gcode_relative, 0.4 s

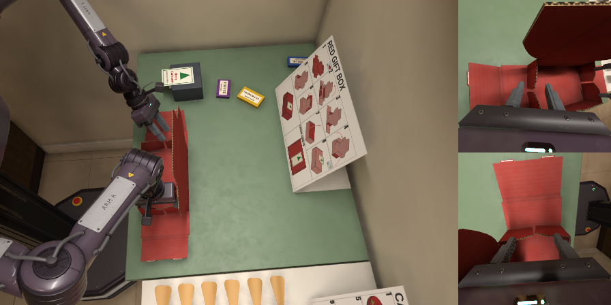R 446 -81 79, -1 0 -100, -100 1 1, 77. L 456 165 87, 43 -42 -80, -20 -91 37, 42. Base. Camera 625 -417 1055, 4 45 -89, 100 -9 0

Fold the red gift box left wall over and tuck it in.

T1 G91 G1 X0.0 Y0.0 Z0.0 A0.0 B0.0 C0.0 S78.2
T2 G91 G1 X-0.2 Y-28.9 Z-15.5 A5.4 B0.0 C3.0 S34.3
